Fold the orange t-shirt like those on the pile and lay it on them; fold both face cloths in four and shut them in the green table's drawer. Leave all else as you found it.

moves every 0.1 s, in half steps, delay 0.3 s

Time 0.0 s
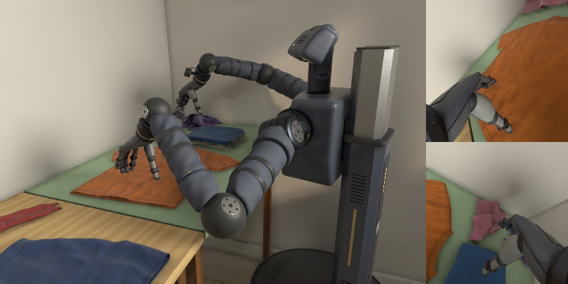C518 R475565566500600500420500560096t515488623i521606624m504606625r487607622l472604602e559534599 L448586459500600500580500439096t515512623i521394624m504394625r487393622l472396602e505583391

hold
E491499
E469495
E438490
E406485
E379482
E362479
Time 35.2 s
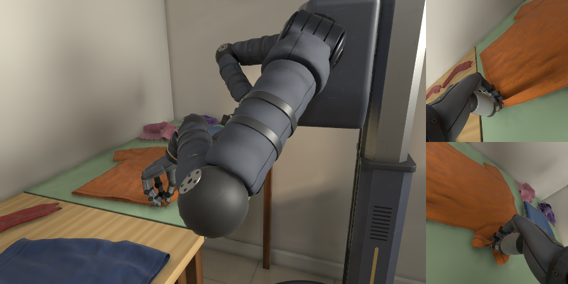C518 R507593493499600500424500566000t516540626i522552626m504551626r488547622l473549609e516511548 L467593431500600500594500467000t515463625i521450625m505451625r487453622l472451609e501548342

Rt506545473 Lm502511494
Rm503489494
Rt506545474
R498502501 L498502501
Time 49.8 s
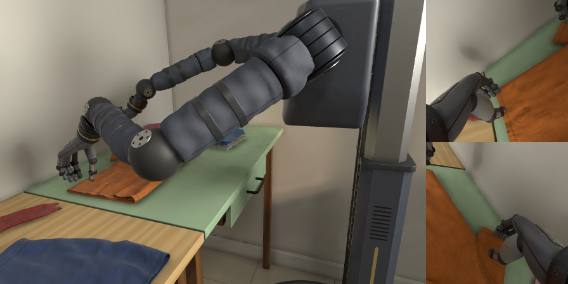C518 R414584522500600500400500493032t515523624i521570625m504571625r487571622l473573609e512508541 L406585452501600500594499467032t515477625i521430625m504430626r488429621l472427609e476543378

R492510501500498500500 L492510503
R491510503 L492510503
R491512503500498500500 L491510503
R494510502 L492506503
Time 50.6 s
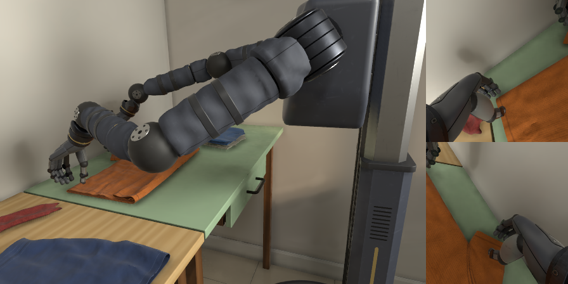C518 R408588524500600499401500490032t515523624i521570625m504571625r487571622l473573609e508518531 L399588455501600500594499467032t515477625i521430625m504430626r488429621l472427609e474542385

R502508499 L502508499
R503514501 L504516499
R504518501 L504518499
R504516499 L504518499
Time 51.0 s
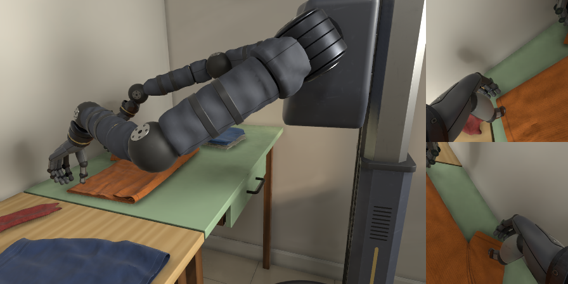C518 R407588524500600500401500490032t515523624i521570625m504571625r487571622l473573609e508518530 L399588455500600500594500467032t515477625i521430625m504430626r488429621l472427609e474542385

R502514499 L502514499
R500510500 L502510499
R500510500 L500508500
R500508500 L500508500
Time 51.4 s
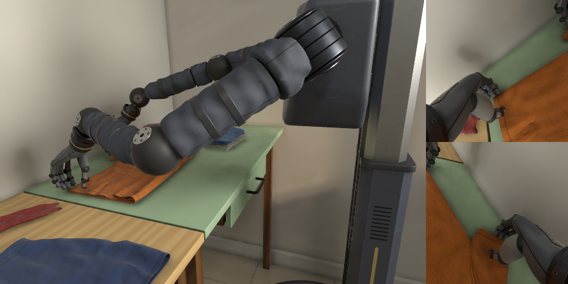C518 R408592524500600500401500490032t515523624i521570625m504571625r487571622l473573609e508520530 L400592455500600500594500467032t515477625i521430625m504430626r488429621l472427609e475544385

hold
L500504500
hold
Rm500500501
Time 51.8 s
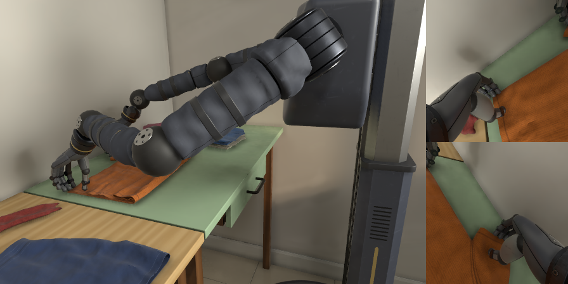C518 R408593524499600500401499490032t515523624i521570625m504570625r487571622l473573609e508521528 L400593455500600500594500467032t515476625i521430625m504430625r488429621l472427609e476545385

Rt500504500i500497500m500497500r500496500l500496500 L500504500t500495500i500505500m500504500r500504500l500504500
R503506501t500505500i500496500m500496500r500495500 L502504499t500494500m500505500r500505500l500505500
R507506502i500496500m500495500r500495500l500495500 L506504498i500505500m500505500l500505500
R507506502t500504500i500496500m500496500r500495500l500495500 L506504498t500495500i500506500m500505500r500505500l500505500
R507506502t500504500i500496500m500496500r500495500l500495500 L506504498t500495500i500506500m500505500r500505500l500505500
R507506502i500496500m500496500r500495500l500495500 L506504498i500506500m500505500r500505500l500505500
R507506502t500503500i500496500m500496500r500495500l500495500 L505504496t501495500i500506500m500505500r500505500l500505500
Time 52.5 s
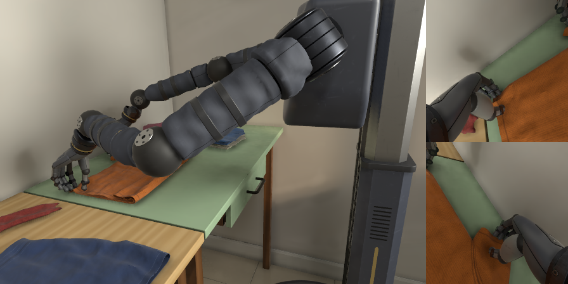C518 R409593524499600500401499490025t515527624i521567625m504567625r487567622l473569609e508521530 L401593454500600500594500467023t515472625i521435626m504434625r488433621l472432609e476545385

R507506502t500503500i500496500m500496500r500495500l500495500 L505504496t501495500i500506500m500505500r500505500l500505500
R507506502t500503500i500496500m500496500r500495500l500495500 L506504498t501496500i500506500m500505500r500505500l500506500e499496492
R509506501t500503500i500496500m500496500r500495500l500495500 L506504498t500495500i500507500m500505500r500505500l500506500
R507506502t500502501i500495500m500496501r500495500l500495500 L506504498t500495500i500507499m500505500r500505500l500506500
